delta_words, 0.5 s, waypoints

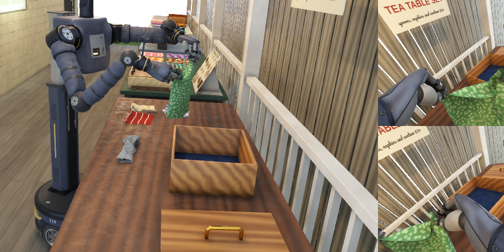R -24 360 1687, 68 40 61, 67 0 -75, 0, tips 14 39 126, 23 50 126, 5 50 126, -10 43 56, -22 42 51. L 46 318 1857, 24 90 -37, -88 36 32, 0, tips 13 -41 125, 24 -47 125, 4 -49 126, -10 -43 56, -22 -42 51. Base. Camera 686, 3 33 94, 100 -8 0

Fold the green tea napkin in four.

R right 4 down 27 away 38 cw 1t503523492i498490496m500489494r500500500l500500500 L left 9 up 35 away 11 tipaway 10 ccw 5 tipright 8t505481492i498508497m501510494r500500500l500500500 B500500500
